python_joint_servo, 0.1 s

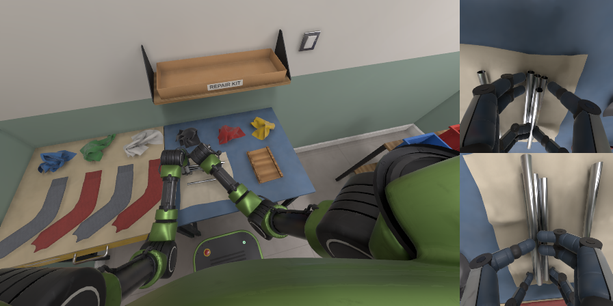R joints -31 11 91 -24 -70 -142, 537 9 804, 0 0 -100, -100 9 0, 2, tips 0 -10 129, 12 10 130, -12 9 130. L joints -13 4 99 -3 -63 -169, 543 108 800, -1 -8 -100, 100 -6 -1, 34, tips 0 26 145, 12 -25 147, -12 -25 147. Torso joints 613. Base. Camera 100 -15 1604, 51 -12 -85, -23 -97 0
right.servo_j([-0.549, 0.188, 1.593, -0.418, -1.214, -2.473])
right.gripper.move(0.002)
right.move_thumb(0.000, -0.010, 0.129)
right.move_index(0.012, 0.010, 0.130)
right.move_middle(-0.012, 0.009, 0.130)
left.servo_j([-0.225, 0.064, 1.734, -0.045, -1.104, -2.942])
left.gripper.move(0.034)
left.move_thumb(0.000, 0.026, 0.145)
left.move_index(0.012, -0.025, 0.147)
left.move_middle(-0.012, -0.025, 0.147)
torso.move(0.613)
base.move(0.000, 0.000, 0.000)

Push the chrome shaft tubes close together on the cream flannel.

right.servo_j([-0.566, 0.203, 1.565, -0.429, -1.209, -2.452])
right.gripper.move(0.000)
right.move_thumb(0.000, -0.008, 0.127)
right.move_index(0.012, 0.007, 0.129)
right.move_middle(-0.012, 0.006, 0.128)
left.gripper.move(0.035)
left.move_thumb(0.000, 0.027, 0.145)
